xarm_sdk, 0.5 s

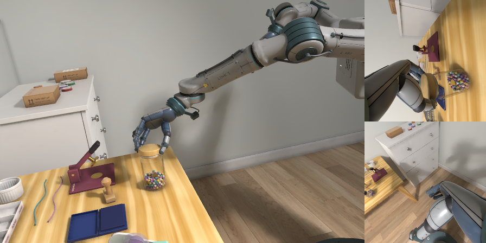R 421 -88 282, 9 71 -70, 77 -50 -40, 93, tips 15 -10 122, 21 103 119, 4 105 123, -13 105 119, -28 101 98. L 759 375 126, 12 70 -70, -99 16 0, 61, tips 15 -10 123, 21 -87 123, 4 -86 123, -12 -78 120, -27 -79 107. Camera 458 1170 493, 22 -92 -33, -97 -20 -11
right.set_servo_cartesian([420.9, -88.1, 281.8, -150.1, -36.2, 38.2])
right.set_gripper_position(850)
right.move_thumb(14.8, -9.7, 122.0)
right.move_index(21.3, 103.4, 119.1)
right.move_middle(3.9, 105.1, 122.9)
right.move_ring(-12.6, 105.4, 119.5)
right.move_little(-28.4, 101.5, 98.4)
left.set_servo_cartesian([759.1, 374.6, 125.6, -179.9, 45.3, -99.2])
left.set_gripper_position(561)
left.move_thumb(14.9, -9.7, 123.1)
left.move_index(21.4, -86.7, 122.7)
left.move_middle(4.0, -85.7, 122.8)
left.move_ring(-12.3, -77.6, 119.5)
left.move_little(-27.4, -79.3, 106.7)

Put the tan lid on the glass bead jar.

right.set_servo_cartesian([420.7, -88.1, 281.8, -150.1, -36.2, 38.2])
left.set_servo_cartesian([760.8, 378.4, 114.3, -174.5, 48.8, -95.3])
left.set_gripper_position(424)
left.move_thumb(18.8, -48.8, 111.3)
left.move_index(20.2, -57.8, 119.8)
left.move_middle(4.0, -71.6, 120.8)
left.move_ring(-12.3, -77.4, 119.5)
left.move_little(-27.4, -79.8, 106.7)
